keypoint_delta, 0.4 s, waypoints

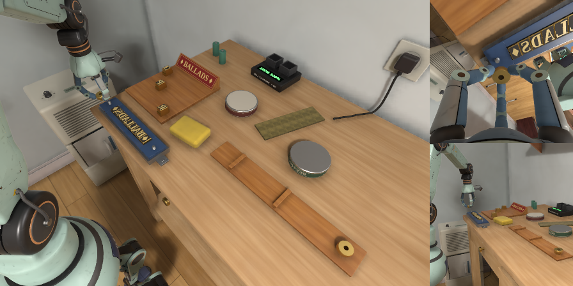R -368 510 616, 1 100 -1, -25 0 -97, 28, tips 0 -22 146, 19 10 146, -20 11 146. Base. Camera 1577, 0 78 63, 100 0 0

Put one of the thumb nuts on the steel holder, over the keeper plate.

R492511506494499487504500515t500511495i486492493m514491493 B500500500
